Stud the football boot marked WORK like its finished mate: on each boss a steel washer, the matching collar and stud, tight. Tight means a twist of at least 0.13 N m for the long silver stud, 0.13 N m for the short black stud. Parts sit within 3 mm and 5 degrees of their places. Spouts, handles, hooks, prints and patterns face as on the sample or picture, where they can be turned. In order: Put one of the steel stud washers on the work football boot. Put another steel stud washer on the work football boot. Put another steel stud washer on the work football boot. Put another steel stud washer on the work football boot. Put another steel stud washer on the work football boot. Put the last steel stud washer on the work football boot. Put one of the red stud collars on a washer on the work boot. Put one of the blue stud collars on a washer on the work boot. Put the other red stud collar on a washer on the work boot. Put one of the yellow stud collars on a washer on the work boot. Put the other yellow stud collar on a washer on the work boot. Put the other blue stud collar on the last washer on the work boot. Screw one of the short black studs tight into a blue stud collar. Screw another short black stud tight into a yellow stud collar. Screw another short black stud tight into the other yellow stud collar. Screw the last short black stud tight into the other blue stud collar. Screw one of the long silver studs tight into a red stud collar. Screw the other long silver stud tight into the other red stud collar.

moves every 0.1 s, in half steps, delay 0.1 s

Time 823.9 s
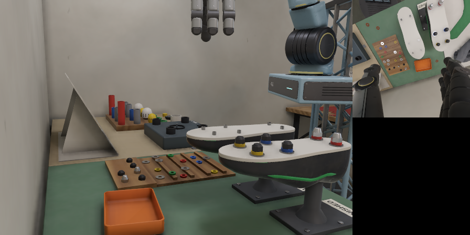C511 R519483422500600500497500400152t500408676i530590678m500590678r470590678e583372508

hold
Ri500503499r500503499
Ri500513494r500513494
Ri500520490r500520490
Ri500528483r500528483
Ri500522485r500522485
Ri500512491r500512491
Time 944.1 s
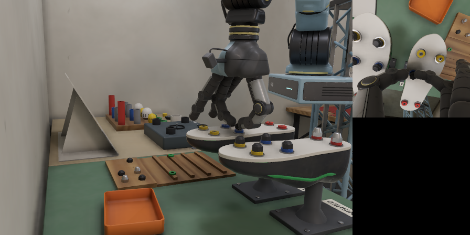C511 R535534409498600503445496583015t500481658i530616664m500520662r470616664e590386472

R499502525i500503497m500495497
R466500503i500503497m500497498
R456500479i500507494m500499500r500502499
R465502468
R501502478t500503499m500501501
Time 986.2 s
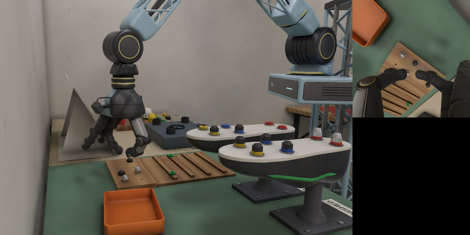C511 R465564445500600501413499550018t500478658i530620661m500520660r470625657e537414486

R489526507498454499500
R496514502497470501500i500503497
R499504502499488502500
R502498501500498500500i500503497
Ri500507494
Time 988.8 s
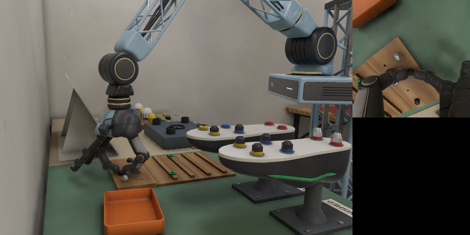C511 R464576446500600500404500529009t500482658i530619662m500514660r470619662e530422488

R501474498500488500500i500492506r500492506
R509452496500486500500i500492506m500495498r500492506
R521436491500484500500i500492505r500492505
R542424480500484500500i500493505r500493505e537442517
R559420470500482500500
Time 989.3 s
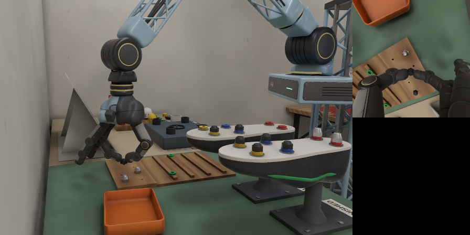C511 R469563443500600500401500516009t500482658i530608670m500514660r470607670e536412491

R572422463500482500500i500495503r500495503
R580424461501482498500i500499501r500499500
R583430460501482498500
R586434459501482498500i500500499r500499500
R588438456501482498500i500503498r500497502
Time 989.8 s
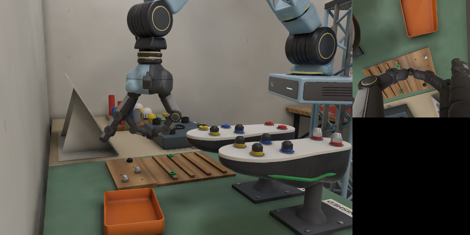C511 R489544433499600500400499500009t500482658i530605672m500514660r470604672e551396492

R588440456501482498500i500503498r500496502
R581446459501482498500i500499501
R577454463501482498500i500499500
R565466468501484498500
R554478474499484497500
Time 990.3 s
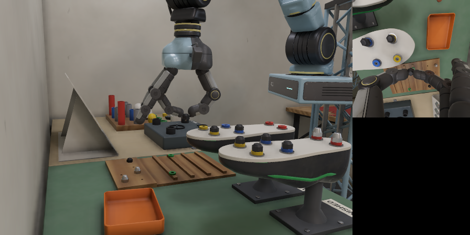C511 R508531423499600500401499485009t500482658i530606671m500514660r470600674e563388492

R536490482498484499500i500497502
R522500490500484500500i500495503
R512502495
R504502498501496498500
R500500500
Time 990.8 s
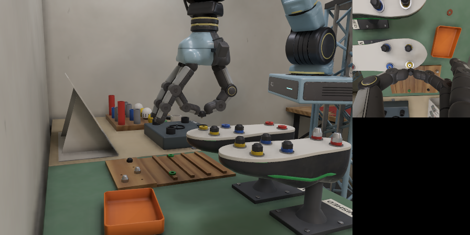C511 R516529419500600500404500473009t500482658i530602673m500514660r470600674e567386491

hold
hold
R504506498
R505516496
R505520496
R504516498
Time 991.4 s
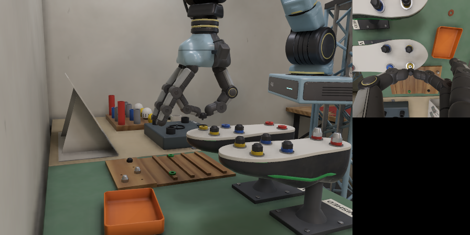C511 R516532419500600501404500473009t500482658i530602673m500514660r470600674e566387490

R503512499
R500512500
R499508502500508500500
R499502502500516500500i500499500
R499500502499536502500
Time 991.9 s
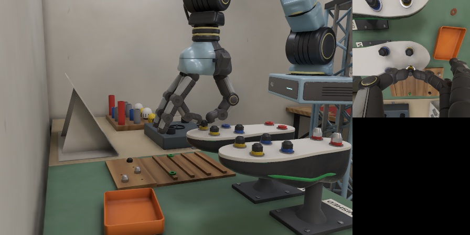C511 R517535418500600501403500475009t500481658i530602673m500514660r470600674e565388489

R499500502499556502500t500504498i500499500
R499500502500570500500i500499500
R501500503500574500500
R501500503500566500500
R501500503500554500500t500503499
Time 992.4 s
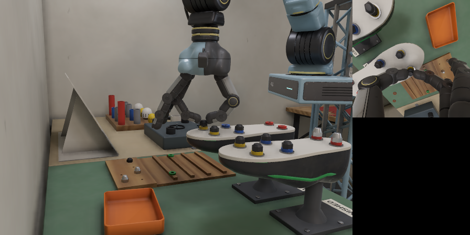C511 R516535419500600500405500531009t500482658i530600674m500514661r470600674e571387484

R501500503500534500500t500501499m500498499
Rt500499500m500499500
R497500494m500501500
R491498483t500498500
R488498477i500503498m500502500r500503498
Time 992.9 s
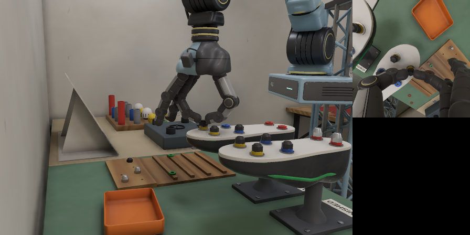C511 R516535418500600500413500550010t500481658i530600674m500514661r470600674e572387483

R491500479t500501500i500513493r500513492
R508500498t500501500i500515491r500518488
R529500521i500515490r500517488
R530498540i500513490r500511492
R519500550m500498498r500507495
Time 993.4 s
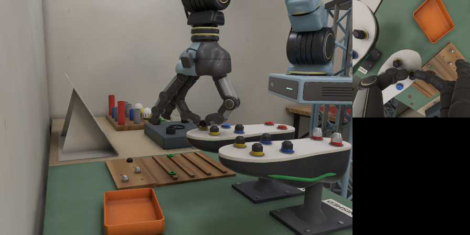C511 R517535416500600500413500549014t500481658i530614665m500519662r470616663e572387482

R494502527m500495498r500504497
R472500493
R472500465i500502499m500499500
R480500454r500503497
R505502475t500503498
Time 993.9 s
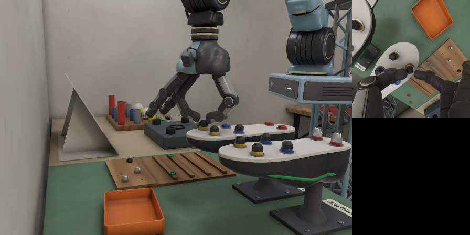C511 R515534418500600500413500549013t500479659i530624657m500516660r470621660e571388482

R528500507t500502499
R528498535
R518500549
R494500527m500496498
R472500493
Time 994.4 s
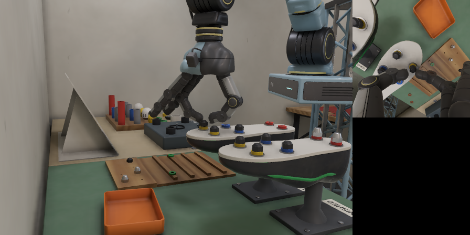C511 R519535421500600500413500549013t500481658i530624657m500518661r470622660e574385484

R472502465
R480502454
R505502475e496508491
R530498508i500500499
R528498535
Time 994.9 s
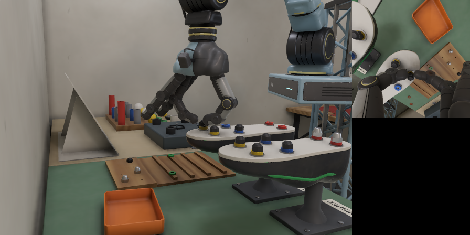C511 R516535416500600500413500549012t500481658i530624658m500517660r470622660e572387482

R519500548i500501499
R492500526
R471500495
R471502467
R479502453
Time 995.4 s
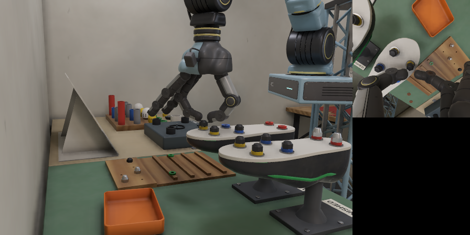C511 R517534421500600500413500549014t500479658i530625656m500517660r470622660e572386485

R505502475
R530500508
R531498534
R519500548m500497499
R507500536
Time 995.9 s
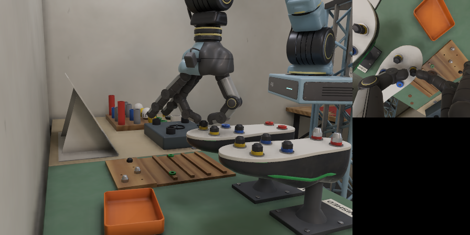C511 R519535420500600500413500549015t500481658i530625657m500519661r470622660e573385485

Rm500497499
R501500503m500499500
hold
R498500499
R484500491
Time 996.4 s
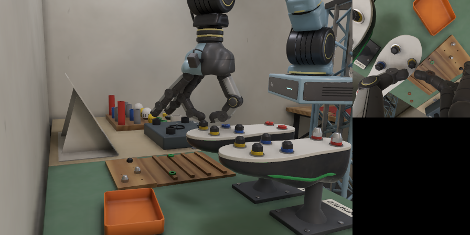C511 R519535423500600500413500549011t500482658i530625657m500516660r470622660e574385486

R466500478
R468500463
R478500455t500502499
R505500475t500504498
R530498508
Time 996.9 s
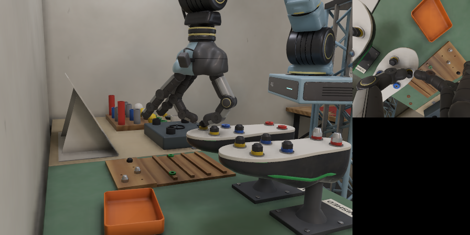C511 R514535416500600500413500549013t500480659i530625657m500516660r470622659e571389482

R530498536t500501500
R516500548
R492500526m500496498
R472500493
R472502465m500500499
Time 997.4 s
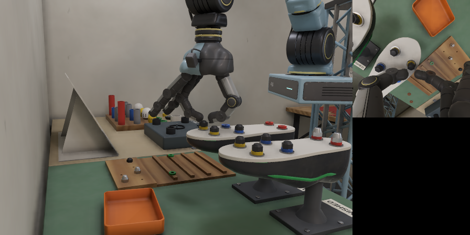C511 R517534422500600500413500549013t500480658i530625657m500516660r470622659e572386484

R479504456
R505500475t500504498m500501500
R528498507
R528498535t500501499
R516500548m500498500
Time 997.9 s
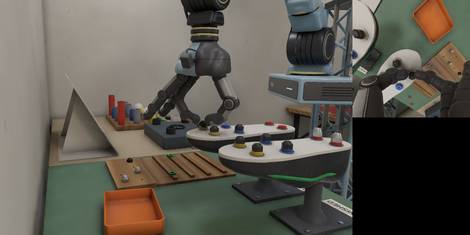C511 R517535417500600500413500549015t500482658i530625657m500520661r470622659e573387483

R491500527m500496499
R472500493t500499500
R472502465
R479504453
R505504475t500503500
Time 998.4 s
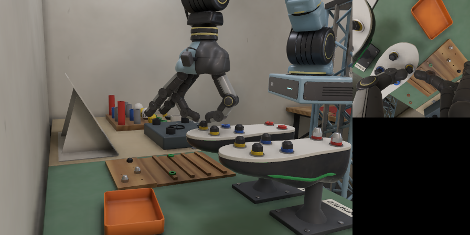C511 R515535418500600500413500549014t500479658i530625657m500516660r470622659e571388482

R528500507t500502500
R531498534t500501500
R516500548m500498499
R491500527m500496498
R471500495
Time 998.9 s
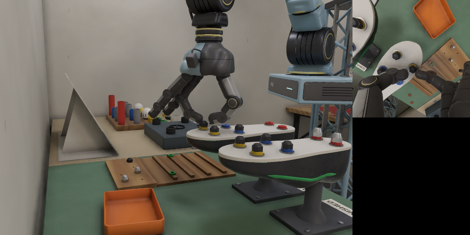C511 R519535421500600500413500549013t500481658i530625657m500518661r470622659e573386484

R472502465
R479504453
R503502474
R529498505t500503499
R531498534t500501499
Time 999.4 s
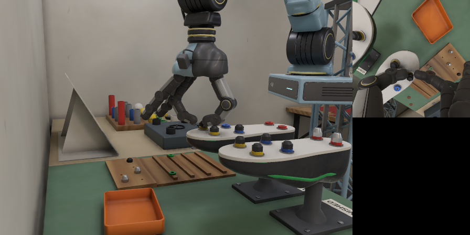C511 R516535416500600500413500549012t500481658i530625657m500516660r470622659e572388481

R516500548
R491500527t500499500
R471500495t500500501
R472502465
R479504453
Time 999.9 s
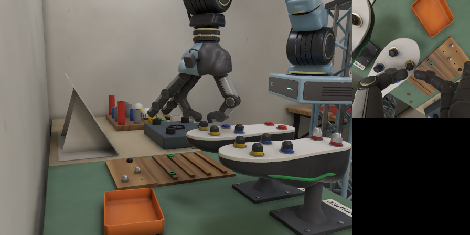C511 R516535420500600500413500549015t500478659i530625657m500516660r470622659e572387483

R506502473t500504498
R529498505
R528498535t500501499
R516500548m500498499
R493500528m500496499
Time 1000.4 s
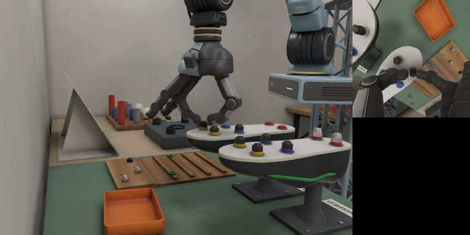C511 R518535419500600500413500549015t500482658i530625657m500520661r470622659e573387482

R472500493
R472502465m500499500
R477504452e482522478
R503502474
R528498507
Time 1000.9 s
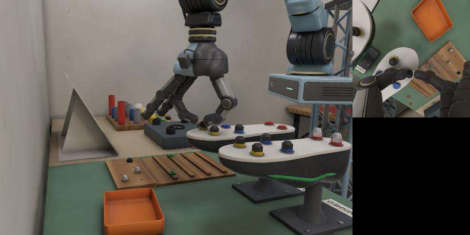C511 R514536415500600500413500549012t500480658i530625657m500516660r470622659e570389481

R531498534
R519500548m500498499
R507502536
hold
R501500503
